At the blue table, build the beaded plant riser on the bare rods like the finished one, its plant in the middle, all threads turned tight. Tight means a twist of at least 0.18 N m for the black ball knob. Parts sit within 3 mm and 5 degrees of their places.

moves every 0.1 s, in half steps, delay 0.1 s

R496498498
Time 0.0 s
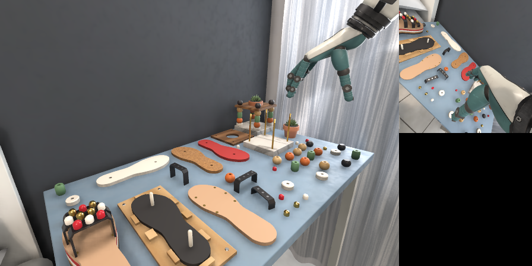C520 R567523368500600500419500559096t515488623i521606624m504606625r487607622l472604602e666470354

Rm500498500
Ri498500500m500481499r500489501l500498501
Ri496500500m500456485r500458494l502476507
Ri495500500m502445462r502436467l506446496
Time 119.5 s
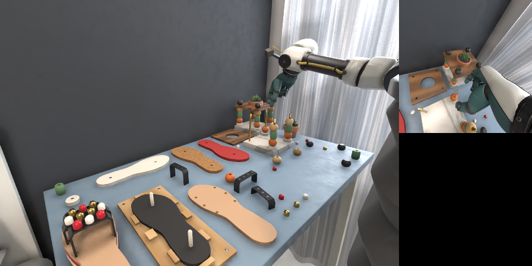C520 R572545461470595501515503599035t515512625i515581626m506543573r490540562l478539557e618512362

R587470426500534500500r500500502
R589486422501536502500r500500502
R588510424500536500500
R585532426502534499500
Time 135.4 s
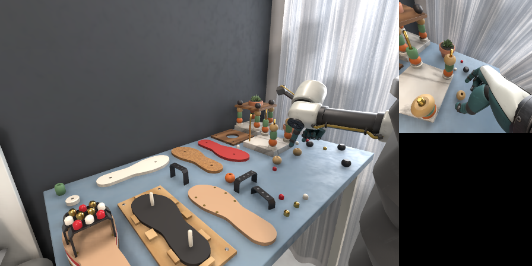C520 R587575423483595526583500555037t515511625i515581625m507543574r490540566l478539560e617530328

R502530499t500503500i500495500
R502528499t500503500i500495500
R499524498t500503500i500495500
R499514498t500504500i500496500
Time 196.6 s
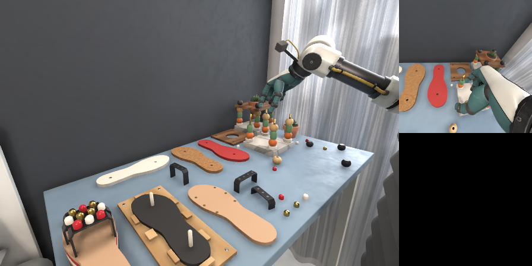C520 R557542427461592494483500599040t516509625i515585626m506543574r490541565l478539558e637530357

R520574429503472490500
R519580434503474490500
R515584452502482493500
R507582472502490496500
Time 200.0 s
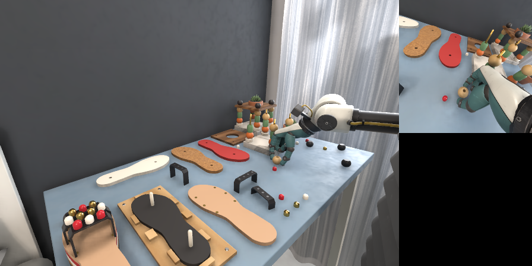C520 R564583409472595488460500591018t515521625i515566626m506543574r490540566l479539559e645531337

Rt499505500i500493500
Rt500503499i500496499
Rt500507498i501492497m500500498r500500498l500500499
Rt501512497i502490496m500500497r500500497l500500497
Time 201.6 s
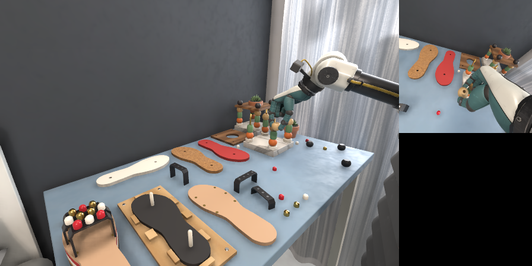C520 R562552416472595488460500591014t515524624i515563625m507544564r490541557l478541552e645531348

R480430574
R481436573
R482454570m500501499r500501499
R485480571
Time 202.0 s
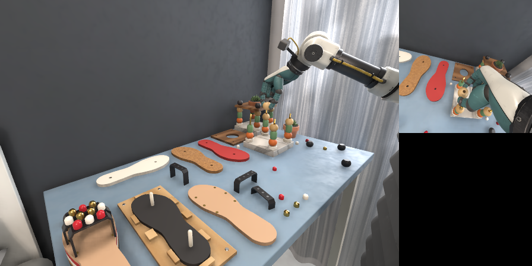C520 R558539432472595488459500591015t515524624i515563625m507545563r490542557l478541551e642526369

R484506569
R484524566
R486532552
R492530530
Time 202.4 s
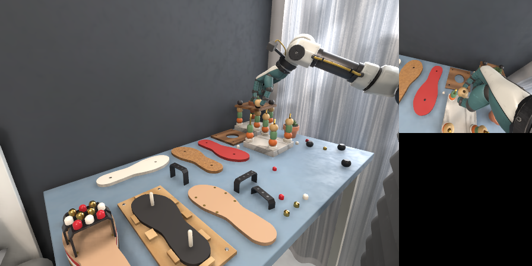C520 R555542446472595487459500591015t515524624i515563625m507545562r490542556l478541551e637521379

R497522512
hold
hold
hold
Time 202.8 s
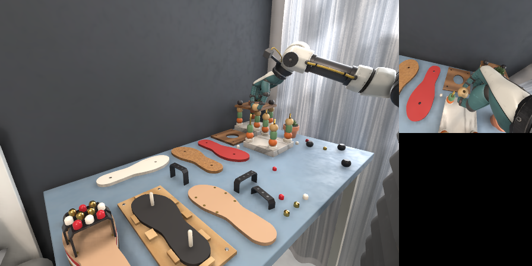C520 R554546449472595487459500591015t515524624i515563625m507545562r490542556l478541551e635521379

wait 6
R500496497
hold
hold
hold
hold
R488500494497500500500
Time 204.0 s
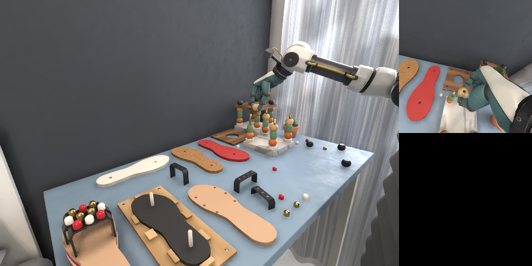C520 R554545449472595488460500591015t515524624i515563625m507545562r490542556l478541551e635521379

R476504490493500498500
R470504490492500496500
R473504490494500495500
R485504493
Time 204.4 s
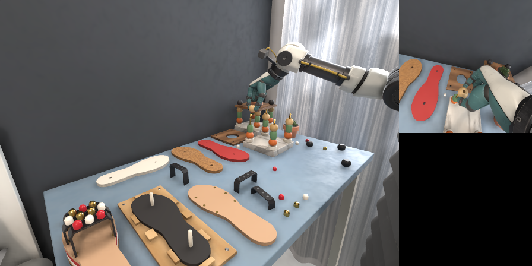C520 R550547448474595484460505591015t515524624i515563625m507545562r490542556l478541551e629522379

R495506496
R500506497
R502506496
R500504497
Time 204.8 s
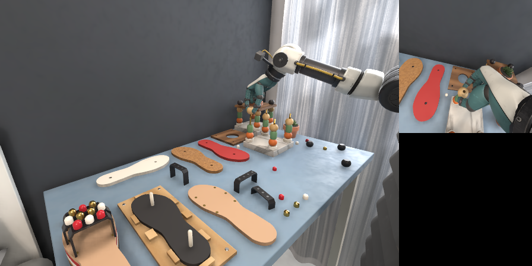C520 R548548447475595483460506591015t515524624i515563625m507545562r490542556l478541551e626522378

R500504497
hold
hold
hold
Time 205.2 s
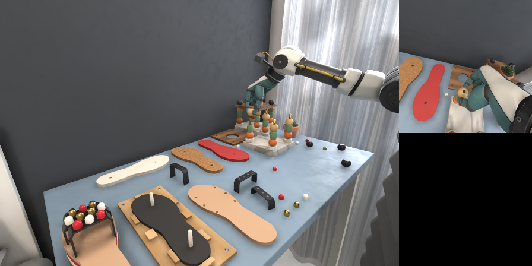C520 R549550447475595483460506591015t515524624i515563625m507545562r490542556l478541551e626522377

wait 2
R499510498
R499524498
R499536496
R500538497
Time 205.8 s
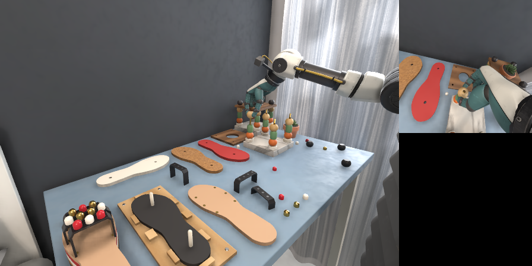C520 R549553447475595483460506591015t515524624i515563625m507545562r490542556l478541551e626523376

R500532497
R500520497
R500508497
hold
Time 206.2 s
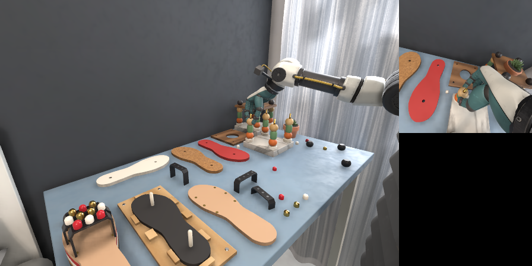C520 R549560447475595483460506591015t515524624i515563625m507545562r490542556l478541551e626524375

hold
Rt501506499i501495499
R499494498t500499500i500499500
R499480498t500498500i500502500
R499462498t500496500i500504500
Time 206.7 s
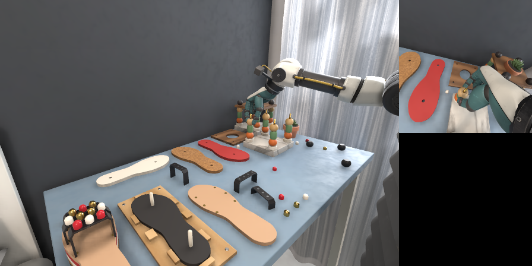C520 R549560447475595483460506591016t515523625i515563626m507545562r490542556l478541551e626524374

R500438497t500493500i500511500m500500502r500499502l500499502
R500426497t500495500i500510500m500498506r500497503l500499504
R499434498t500499500i500506500m500498508r500499506l500499503
R499452498t500502500m499498508r500499504l501499505
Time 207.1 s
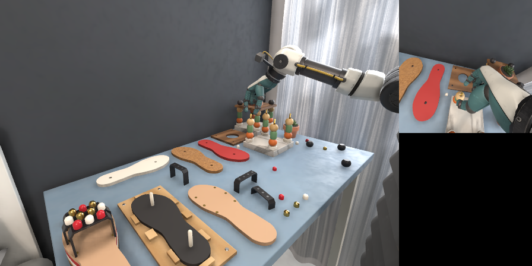C520 R549547447475595483460505591027t515517625i515574626m507544566r490540559l478540554e626523377

R500474497m499500506r500500503
Rt500502500r500500502l501499504
Rr500500502l500500502
Rr500500502
Rm500500501r500500502l500500501
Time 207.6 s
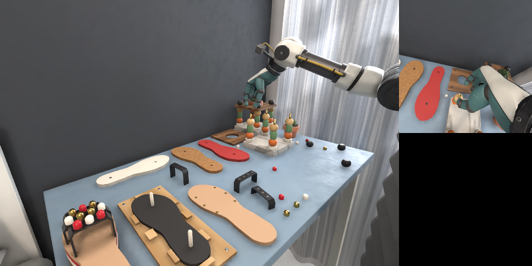C520 R549543447475595483460506591024t515519625i515574626m506543573r490540563l479539558e626521379

Rt500499500i500502500
Rt500493501i501509501m500501512
Rt499481501i504520501m499512533
Rt500473499i504523500m498542547r500500501
Rt500475498i506521498m500555539
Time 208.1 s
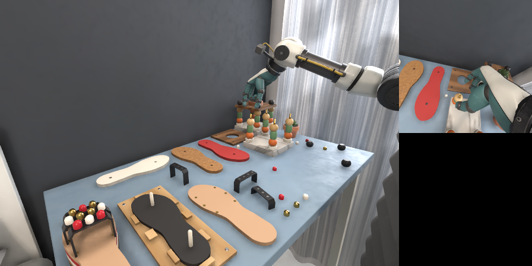C520 R549543447475595483460506591036t515512626i516584627m506544588r490540565l478539560e626521379

Ri505513497m502549518
Rm502527502
Rm501512499
Ri501503499
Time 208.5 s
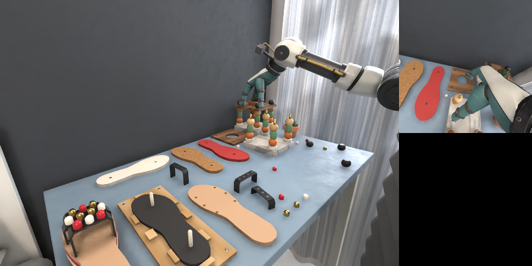C520 R549543447475595483460506591096t515488623i523603625m506602626r490540566l479539560e626521379

R495496504502496496500t500511501i501490500m500488500
R489496518506490491500m500488500
R479498535513480483500t500515501i500489500m500489500
R472502553520470476500t500506501i500499500m500499500
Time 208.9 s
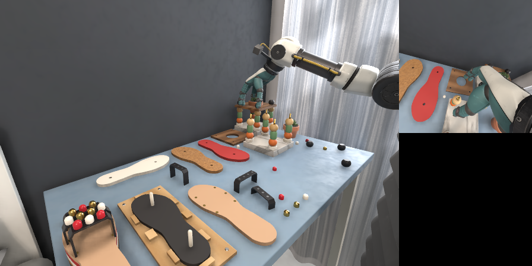C520 R547543450480597484456505589081t515498624i524593626m506595625r490540566l479539560e623521380

R468512558523468473500t500506501i500499500m500496500r500500499l500500499
R472526550521472477500t500504500i500496500m500496500r500501500l501500500
R482550533515480484500t500501500i500497500m500495500r500501500
R492574516511490492500t500501499i500496500m500496500r500500501
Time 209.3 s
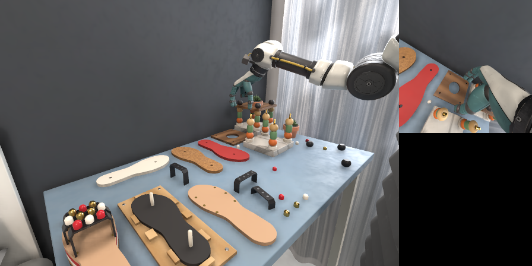C520 R542548461498600496439502579069t515506625i524589626m506591626r490540566l479539559e609515384

R498592504t500499500i500501500m500499500
R500598500t500505500i500498500m500498500r500500499l500500499
R500586497t500501500i500501500r500500499l499500500
R499562496500500500500t500505500i500498500m500497500r500500499l500500499
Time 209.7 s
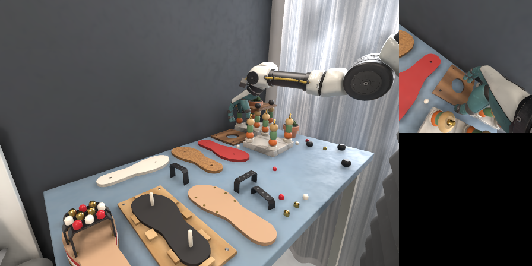C520 R541564463501600499436501577068t515506625i524589626m506588626r490540566l479539560e606515382

R500532497t500499500i500500499m500499500r500500501l500500501
R500512497t500505500i500497500m500497500r500500499l500500499
Rt500498500i500499500m500501500r500500501l500500501
hold
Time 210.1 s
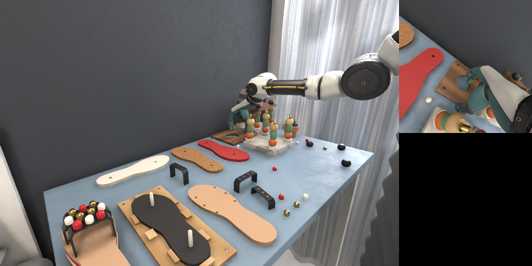C520 R541574463501600499436502577061t515510625i524586625m506585626r490540565l478539559e604515382

Ri500501500
hold
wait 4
R506510498t500503500i500496500m500495500
R509524499
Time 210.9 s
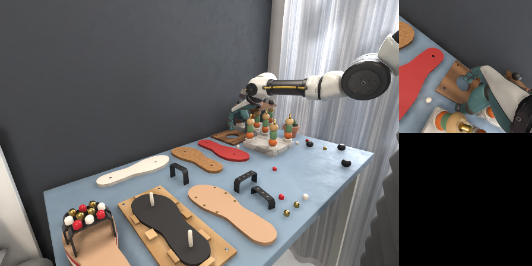C520 R541574463501600499436501577065t515507625i524587626m506587626r490540566l478539560e604515381

R510532500t500503500i500496500m500495500
R507528500t500503500i500495500m500495500
R504528499t500503500i500495500m500495500
R500522497t500503500i500495500m500495500
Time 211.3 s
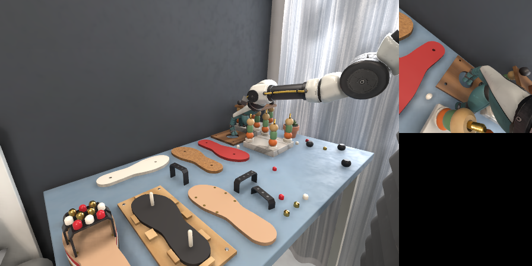C520 R543581464501600499436502577055t515511625i524581626m506580626r490540566l478539560e603514382

R500510497t500504500i500495500m500494500
Ri500495500m500494500
R502498496t500504500i500495500m500494500
Rt500505500i500494500m500494500
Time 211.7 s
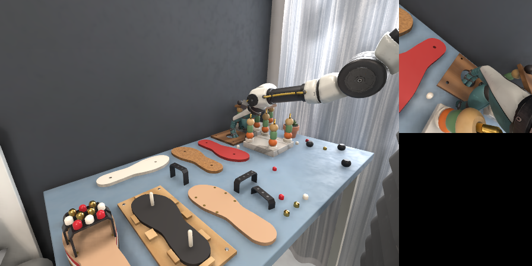C520 R543584464501600499436501577044t515515625i524575626m506573626r490540566l478539560e602514382

Ri500494500m500499500
Rt500505500i500494500
Rt500503499i500498499m500498499
Rt500509498i499496498m500494498r500500498l500500498
Rt501515497i499493498m500492498r500500497l501500497
R500488497t501517497i499492499m500492498
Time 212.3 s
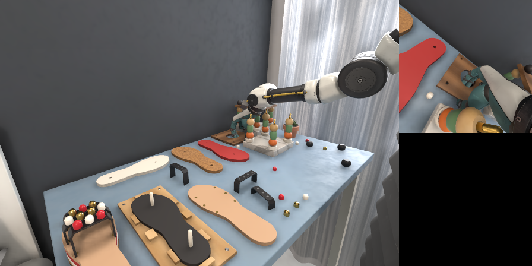C520 R543584464501600499436501577037t515518624i524570625m506570625r490540566l478539560e602514382

R500470497i499492499r500500497l501501497
R500444500r500500497
R500418500i499491498l500500498
R500400497r500500497l500500498
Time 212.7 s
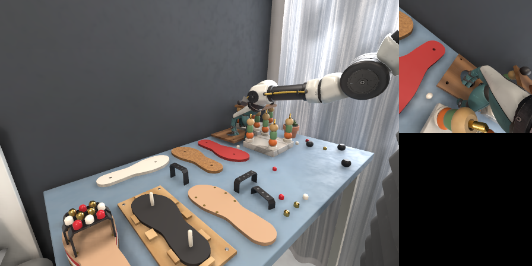C520 R543579464501600499436502577035t515519624i523570626m506570625r490540562l479540556e604515382

R500388497
R500388497r500500497l500501498
R502392499
R510406493r500501498l500501498
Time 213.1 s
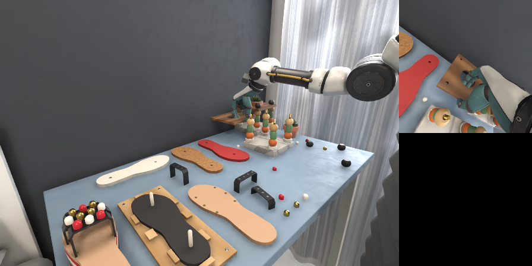C520 R543558463501600499436501577035t515519624i524570626m506570625r491540559l479540554e608515383

R524422482
R544442468
R563454454501500502500m499492497r499501499l500501499
R579466445
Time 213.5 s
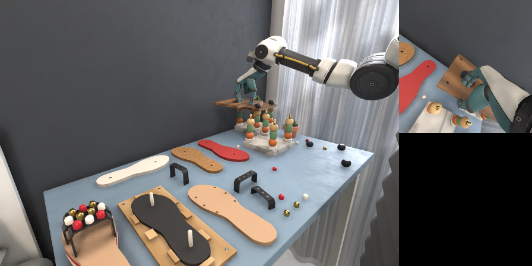C520 R548542461501600499436501577035t515519624i524570626m506570625r491541557l478541552e614516385

R585470440
R587484439500500500500r500501499
R584504441
R576522445
